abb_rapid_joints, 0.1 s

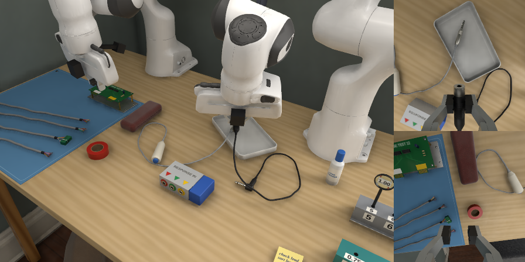R joints 44 1 -19 143 5 41 23, 465 -163 171, -11 1 -99, 3 100 0, 25. L joints -2 -17 38 168 46 42 31, 292 182 129, -26 -21 -94, -59 81 -1, 15. Camera 861 580 606, -58 -55 -60, -68 73 0
T_ROB_R: MoveAbsJ [44.0,1.5,-18.7,142.7,5.2,41.4,22.8], vmax, fine, tool0;
T_ROB_R: g_MoveTo 25.0;
T_ROB_L: MoveAbsJ [-2.4,-16.8,37.9,168.0,45.9,42.0,30.8], vmax, fine, tool0;
T_ROB_L: g_MoveTo 15.0;

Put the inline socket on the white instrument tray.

T_ROB_R: MoveAbsJ [44.0,1.4,-18.6,142.8,5.0,41.3,23.1], vmax, fine, tool0;
T_ROB_L: MoveAbsJ [2.1,-16.6,40.9,170.9,45.6,38.8,25.6], vmax, fine, tool0;
T_ROB_L: g_MoveTo 0.0;
